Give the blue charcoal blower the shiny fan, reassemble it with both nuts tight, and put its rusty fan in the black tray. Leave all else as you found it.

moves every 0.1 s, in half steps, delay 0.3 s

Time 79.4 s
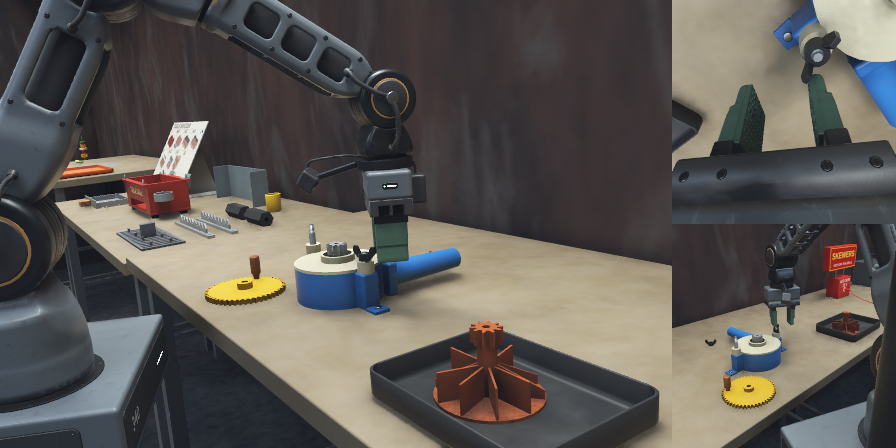C511 R512551441500600500496500600041e438459425

R452500517500486500500
R477502529500486502500
R503500536500486502500
R531500537500484500500
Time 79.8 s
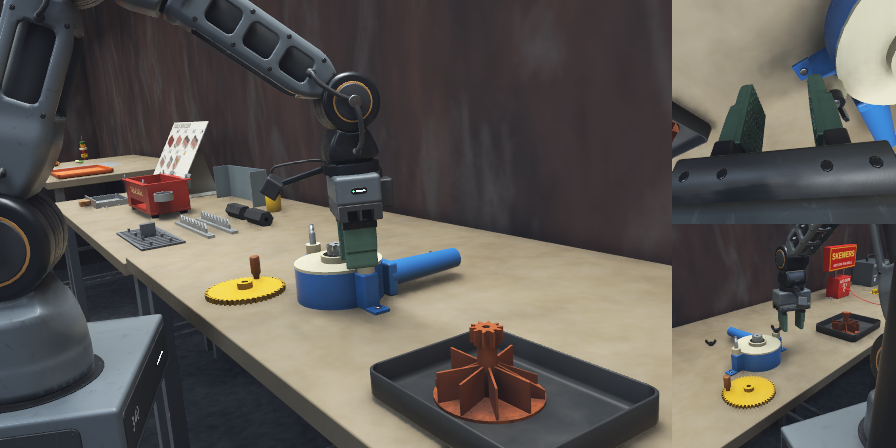C511 R500551440501600500485500599040e429455423

R545502535500482500500
R535508527500476500500
R514514518500470500500
R500508506500478500500
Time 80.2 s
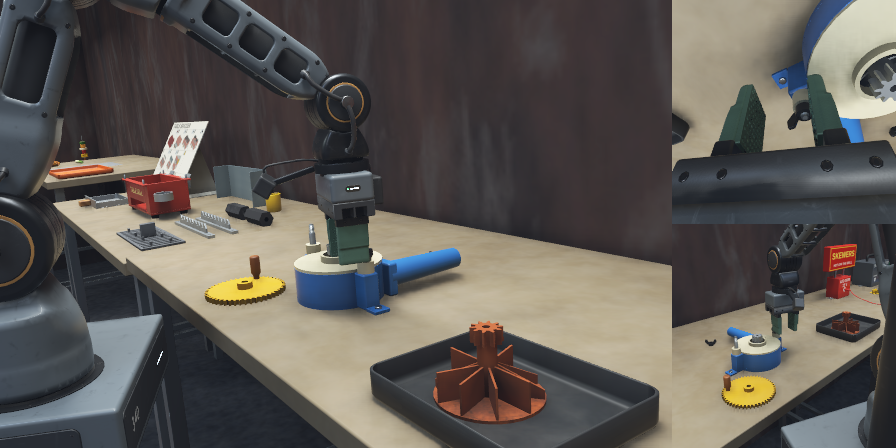C511 R502551446500600500474500597040e434457426

hold
hold
R500500500502500500460
hold
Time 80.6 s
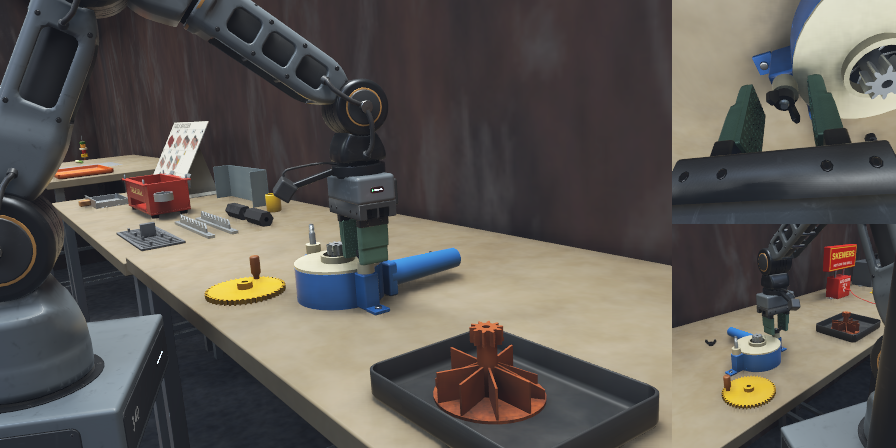C511 R505553450499600500458500591040e436459428

hold
hold
hold
hold
